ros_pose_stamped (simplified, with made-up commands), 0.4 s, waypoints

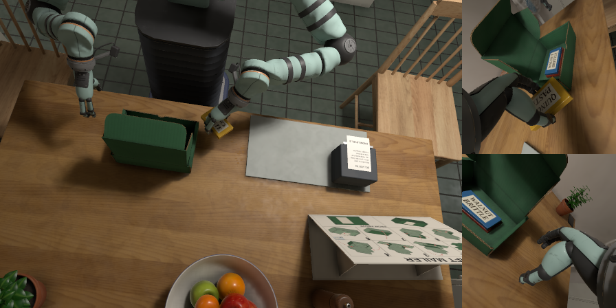R 430 -200 135, -8 1 -100, 100 -2 -8, 68, tips 13 -1 104, 18 80 106, 3 79 105. L 423 154 106, -1 1 -100, -73 69 1, 52, tips 13 -8 105, 18 -72 106, 4 -73 106. Base. Camera 849 133 977, -35 8 -93, -11 99 12
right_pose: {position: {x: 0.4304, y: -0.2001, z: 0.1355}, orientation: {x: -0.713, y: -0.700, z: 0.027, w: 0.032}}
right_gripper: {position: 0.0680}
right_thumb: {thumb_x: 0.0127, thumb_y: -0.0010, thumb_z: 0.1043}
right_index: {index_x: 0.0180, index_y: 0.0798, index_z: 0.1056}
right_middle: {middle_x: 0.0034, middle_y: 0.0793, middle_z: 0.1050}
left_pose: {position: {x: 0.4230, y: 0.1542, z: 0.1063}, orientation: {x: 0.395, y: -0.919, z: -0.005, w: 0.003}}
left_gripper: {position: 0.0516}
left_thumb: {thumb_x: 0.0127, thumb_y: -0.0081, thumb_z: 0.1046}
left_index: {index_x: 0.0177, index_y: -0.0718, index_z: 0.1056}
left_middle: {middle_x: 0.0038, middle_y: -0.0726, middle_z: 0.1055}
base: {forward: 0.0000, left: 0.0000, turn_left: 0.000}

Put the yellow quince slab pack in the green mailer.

right_pose: {position: {x: 0.4305, y: -0.1999, z: 0.1358}, orientation: {x: -0.713, y: -0.700, z: 0.027, w: 0.032}}
right_gripper: {position: 0.0681}
right_thumb: {thumb_x: 0.0128, thumb_y: -0.0011, thumb_z: 0.1043}
right_index: {index_x: 0.0179, index_y: 0.0799, index_z: 0.1056}
right_middle: {middle_x: 0.0034, middle_y: 0.0786, middle_z: 0.1050}
left_pose: {position: {x: 0.4340, y: 0.0548, z: 0.1063}, orientation: {x: 0.566, y: -0.824, z: -0.001, w: 0.002}}
left_gripper: {position: 0.0363}
left_thumb: {thumb_x: 0.0136, thumb_y: -0.0180, thumb_z: 0.1036}
left_index: {index_x: 0.0175, index_y: -0.0641, index_z: 0.1050}
left_middle: {middle_x: 0.0041, middle_y: -0.0686, middle_z: 0.1053}
base: {forward: 0.0002, left: -0.0008, turn_left: 0.000}
